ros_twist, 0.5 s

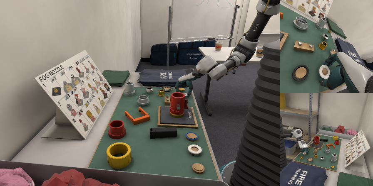R 290 -435 29, 0 -2 -100, 25 -97 2, 41, tips 15 17 124, 24 73 126, 6 74 125, -10 40 59, -21 40 54. Base. Camera 1085 192 490, -55 -72 -42, -79 62 -2

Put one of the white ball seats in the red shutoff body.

twist: {linear: {x: 0.057, y: 0.039, z: 0.100}, angular: {x: 0.01, y: -0.01, z: 0.38}}
gripper: {position: 0.027}
thumb: {thumb_x: -0.002, thumb_y: 0.002, thumb_z: -0.001}
index: {index_x: 0.000, index_y: 0.000, index_z: 0.000}
middle: {middle_x: 0.000, middle_y: 0.000, middle_z: 0.000}
ring: {ring_x: -0.001, ring_y: 0.003, ring_z: -0.005}
little: {little_x: -0.001, little_y: 0.004, little_z: -0.007}
cmd_vel: {linear: {x: 0.000, y: 0.000}, angular: {z: 0.000}}
